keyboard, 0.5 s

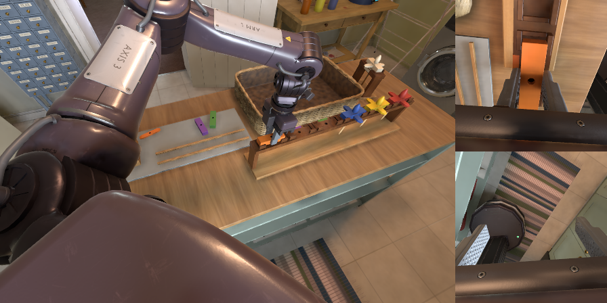R 553 365 61, 0 100 0, 80 0 -59, 110. L 142 503 416, -5 100 -2, 35 0 -93, 25. Base. Head 36 54. Camera 1541, 0 81 58, 100 0 0

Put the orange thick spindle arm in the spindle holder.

L> d1 f5 w1 i1 l2 x25
